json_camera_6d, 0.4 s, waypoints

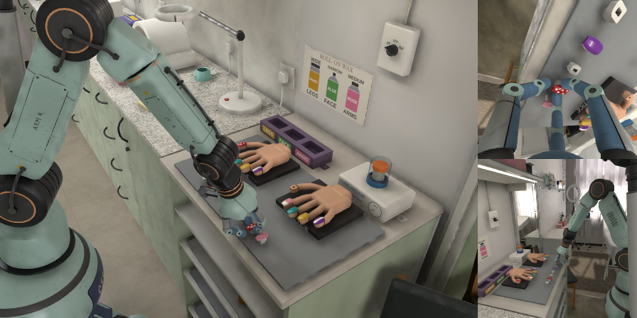R 26 166 984, 28 67 69, 79 -57 23, 19, tips 0 -21 147, 14 7 148, -14 7 148. Base. Camera 1619, -1 -82 -58
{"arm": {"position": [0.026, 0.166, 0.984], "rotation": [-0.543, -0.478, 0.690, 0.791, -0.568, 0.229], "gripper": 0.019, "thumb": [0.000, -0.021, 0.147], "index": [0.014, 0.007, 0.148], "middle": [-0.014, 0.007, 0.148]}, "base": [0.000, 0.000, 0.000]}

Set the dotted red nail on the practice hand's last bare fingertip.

{"arm": {"position": [0.026, 0.164, 0.983], "rotation": [-0.543, -0.479, 0.690, 0.791, -0.567, 0.230], "gripper": 0.004, "thumb": [0.000, -0.021, 0.147], "index": [0.002, 0.005, 0.143], "middle": [-0.004, 0.006, 0.144]}, "base": [0.000, 0.000, 0.000]}
